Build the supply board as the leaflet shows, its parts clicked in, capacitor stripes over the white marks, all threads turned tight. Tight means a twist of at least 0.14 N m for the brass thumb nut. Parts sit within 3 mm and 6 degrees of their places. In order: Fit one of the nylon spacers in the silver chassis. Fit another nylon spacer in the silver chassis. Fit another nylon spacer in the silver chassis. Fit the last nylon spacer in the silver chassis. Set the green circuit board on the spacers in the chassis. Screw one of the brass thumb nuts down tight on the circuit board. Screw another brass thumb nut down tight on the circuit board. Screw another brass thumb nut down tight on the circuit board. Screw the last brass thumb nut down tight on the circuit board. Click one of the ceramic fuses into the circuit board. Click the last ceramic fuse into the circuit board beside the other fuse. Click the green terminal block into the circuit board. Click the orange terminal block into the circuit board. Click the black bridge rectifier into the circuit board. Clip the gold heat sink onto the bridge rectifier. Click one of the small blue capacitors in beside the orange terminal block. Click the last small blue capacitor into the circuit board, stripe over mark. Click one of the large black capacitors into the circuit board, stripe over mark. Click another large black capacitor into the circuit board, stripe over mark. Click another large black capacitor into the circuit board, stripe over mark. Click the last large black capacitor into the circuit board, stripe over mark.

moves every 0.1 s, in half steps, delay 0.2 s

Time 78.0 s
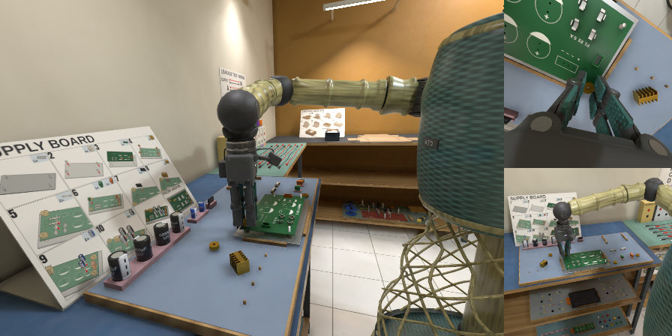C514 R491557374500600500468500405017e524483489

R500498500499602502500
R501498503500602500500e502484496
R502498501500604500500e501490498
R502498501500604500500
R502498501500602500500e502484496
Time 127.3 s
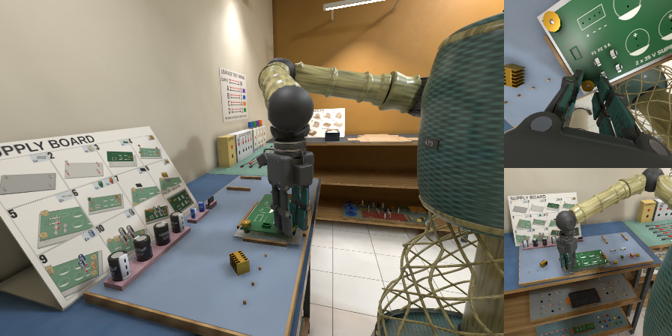C514 R516557366500600500581500558027e524471483

R500500500500400500500e497518505
R499500502500400500500e497518505
R499500502500398500500e497518505
R500500500500400500500e498514504
R501500498500400500500e498512499
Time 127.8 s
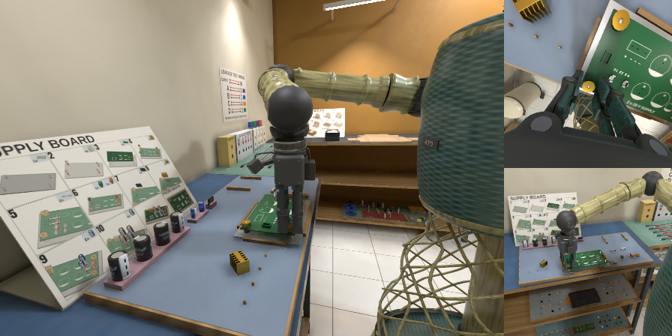C514 R516557366500600500500500600027e524476484

R500500500500400500500e498514504
R499500502500400500500e498514504
R500500500500400500500e498512499
R501500498500400500500e498512499
R500500500499400502500e499512502
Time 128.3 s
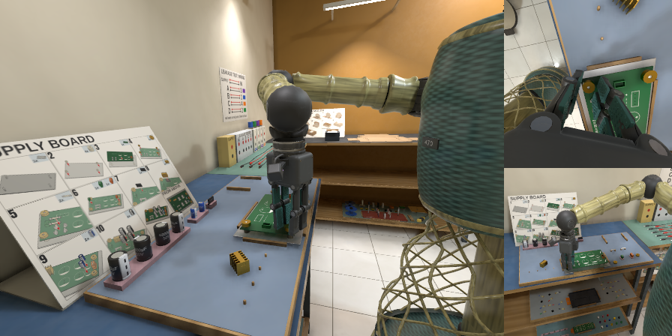C514 R516557366500600500418500557027e523480485

R499500502499400502500e500510504
R500500500500398500500e499510502
R501498498502398501500e498512499
R499500497502400501500
R500500500500400500500e499510502
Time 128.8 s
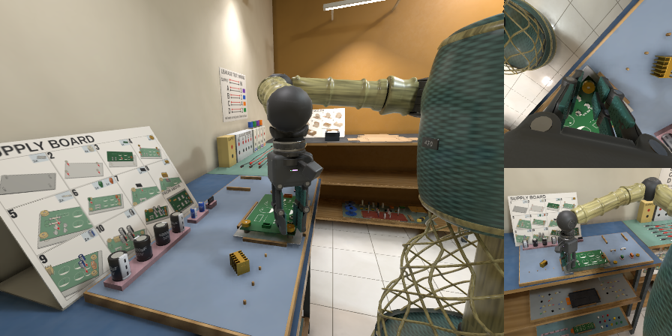C514 R515557366500600499403500474027e523483485

R500500500500400500500e499512502
R500502500500398500500e499512502
R500500500500400500500e499512502
R500498500500400500500e500508504
R500500500500400500500e500506500
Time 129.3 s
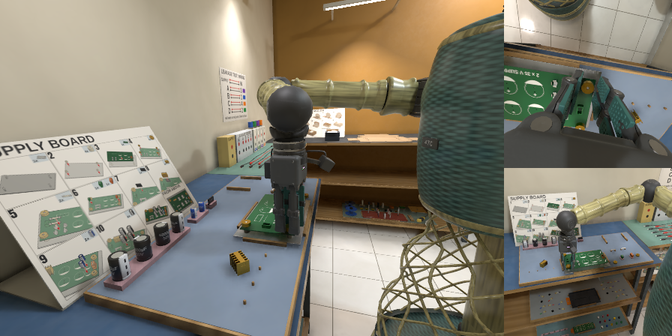C514 R515557366500600500476500403027e523486486

R501500498500400500500e499508497
R501500498500398500500e499506497
R500500500500400500500e499508497
R500500500500408500481e500508504
R500500500500428500500
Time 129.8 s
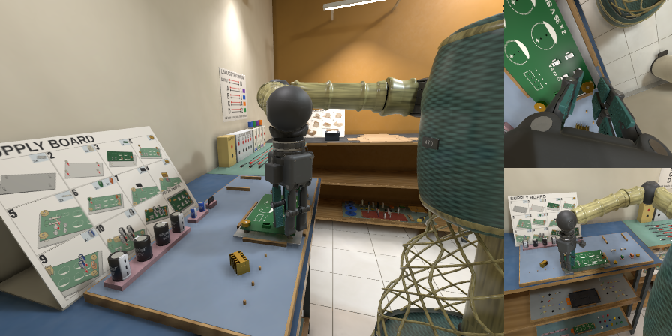C514 R515557366500600500566500425027e523488486

R502500501500454500500e500504500
R503498499500480500500
hold
R501498498500500500500
hold
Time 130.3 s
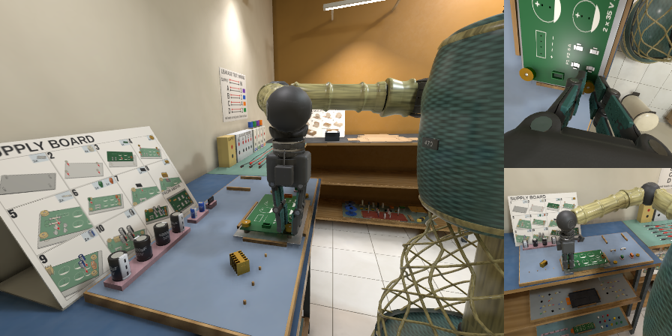C514 R515557366500600499593500463018e523489486

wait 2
R501498498500534500500e500496500
R501498498500568500500e500496500
R501498498500588500500e500496500
R501498498500598500500e500492496
R501498498500602500500e501488498
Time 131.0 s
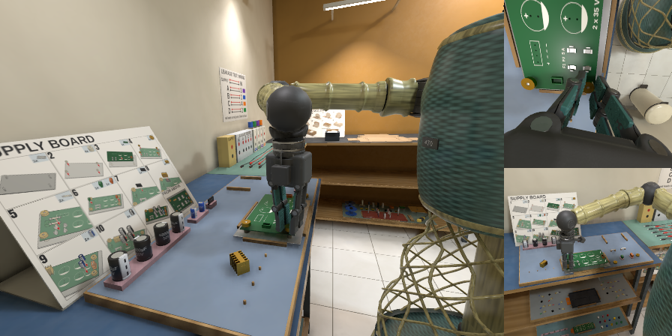C514 R515557366500600499576500435018e523488486

R501498498500602500500e501490498
R501498498500602500500e500494496
R501498498500602500500e500494500
R501498498500602500500e501488498
R501498498500600500500e501488498
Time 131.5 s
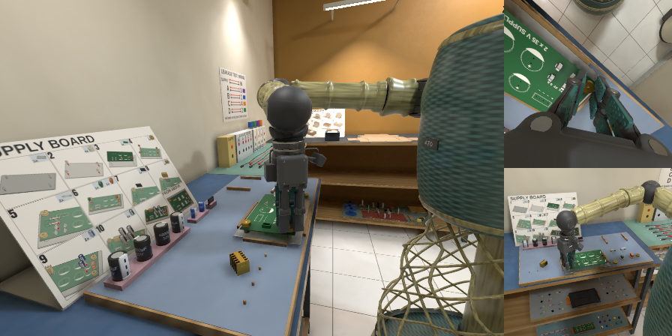C514 R515557366500600500500500400018e523486486

R501498498500602500500e500492496
R501498498500602500500e501492503
R503498499500602500500e501490498
R503498499500602500500e501488498
R503498499500600500500e501488498
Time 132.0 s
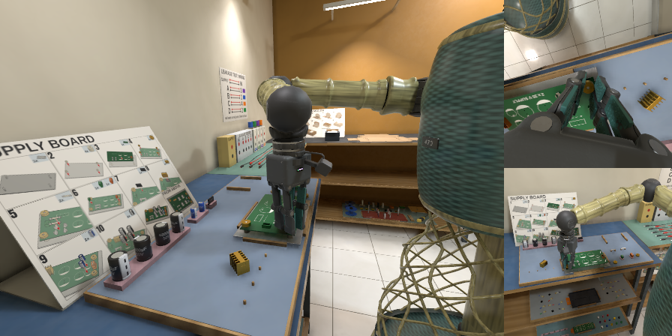C514 R515557366500600500412500452018e523483485

R503498499500600500500e501492498
R503498499499600502500e502488501
R503498499499600502500e502488501
R503498499500602500500
R503498499500602500500e502484496
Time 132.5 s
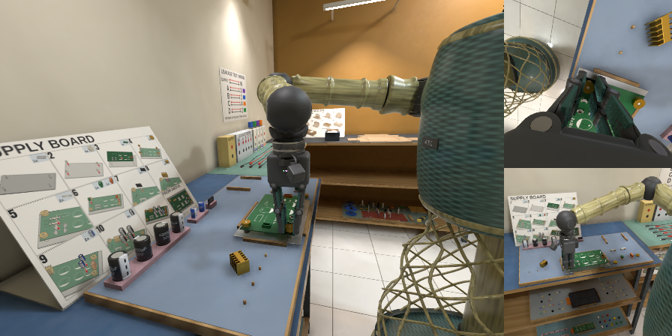C514 R515557366499600500411500545018e523480485

R503498499498600499500e502490501
R503498499498602499500e502488501
R503498499500598500500e502488501
R503498499500576500500
R503498499500552500500e501494498
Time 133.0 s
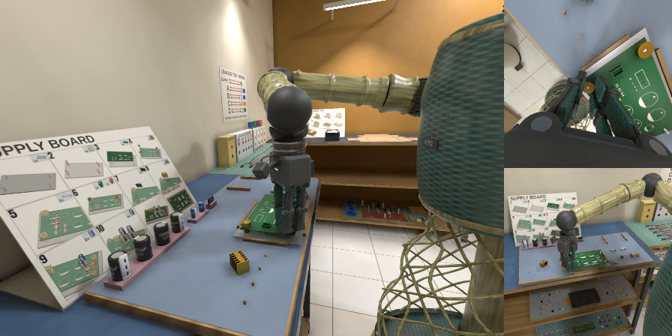C514 R515558366500600500486500599018e524476484

R503498499500544500500
R503498499500540500500
R503498499500530500500e501496503
R503498499500518500500
R503498499500514500500
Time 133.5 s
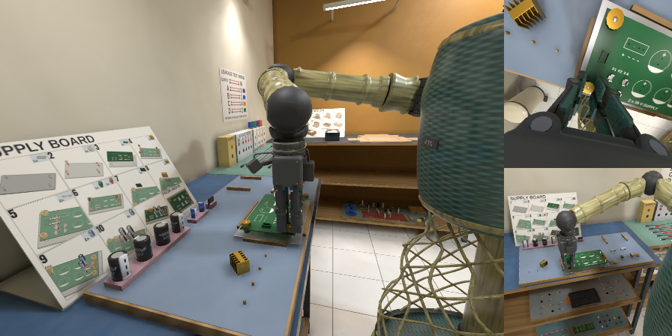C514 R515558366500600500533500595018e524474483

R503498499500514500500
R503498499500514500500
R503498499498514499500
R504498497498514499500e500500500
R504498497500514500500
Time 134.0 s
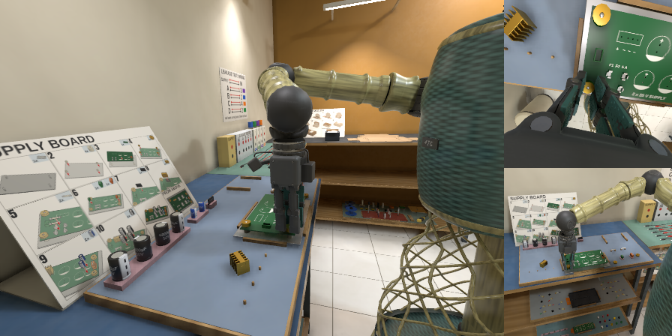C514 R515558366500600500545500589017e524473483

R504498497500514500500
R504498497500514500500e499504502
R504498497500514500500
R504498497498514499500
R504498497498514499500
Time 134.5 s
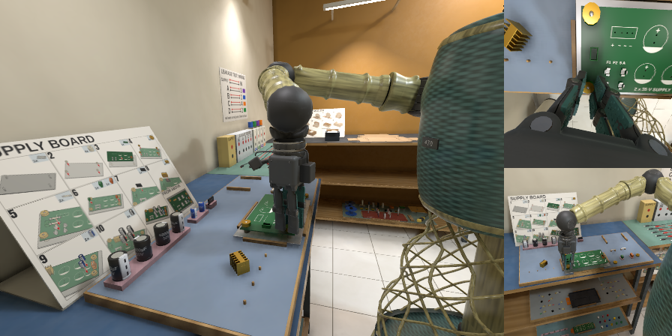C514 R515558366499600500556500583017e524473483

R501500498500498500500
hold
R501500498500496500500
hold
hold
